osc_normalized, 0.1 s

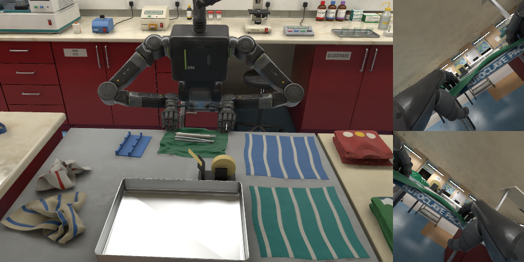R 455 -91 780, 77 8 -63, 63 6 78, 64, tips 15 9 125, 21 87 125, 4 88 125, -13 85 122, -27 83 111. L 456 117 779, 77 -6 -63, -63 5 -77, 63, tips 15 -11 124, 21 -89 125, 4 -89 125, -12 -85 121, -27 -86 109. Base. Camera 1700 85 1520, -86 -5 -51, -6 100 0

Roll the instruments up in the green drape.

[0.007, 0.001, 0.003, 0.003, -0.025, -0.003, -0.11, 0.000, 0.053, 0.001, 0.000, -0.026, 0.001, 0.000, -0.008, 0.000, 0.000, -0.031, 0.000, -0.001, -0.028, -0.004, 0.006, -0.003, 0.000, 0.000, -0.023, -0.008, -0.16, 0.006, -0.051, 0.000, 0.000, 0.000, 0.000, 0.000, 0.000, 0.000, 0.000, 0.019, 0.000, 0.001, 0.012, -0.001, 0.000, 0.000, 0.000]
